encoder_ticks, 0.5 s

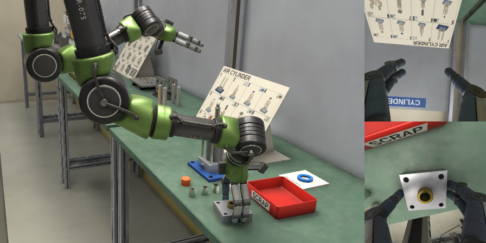R joints 16 5 75 40 -85 80, 479 -263 23, 0 0 -100, -21 -98 0, 84, tips 0 -51 145, 12 50 147, -12 50 147. L joints -2 -4 122 -49 -62 -61, 617 278 373, 92 0 -40, 0 100 1, 80, tips 0 49 146, 12 -48 147, -12 -48 147. Torso joints 833. Base. Camera -93 -1102 569, 42 85 -30, 90 -43 4
2233,2101,2904,2505,1083,2959,84,0,-51,145,12,50,147,-12,50,147,2020,1998,3435,1486,1337,1353,80,0,49,146,12,-48,147,-12,-48,147,833,0,0,2048

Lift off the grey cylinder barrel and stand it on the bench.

2232,2088,2971,2503,1042,2994,86,0,-52,146,12,51,147,-12,51,147,2020,1997,3436,1486,1337,1353,80,0,49,146,12,-48,147,-12,-48,147,833,0,0,2048
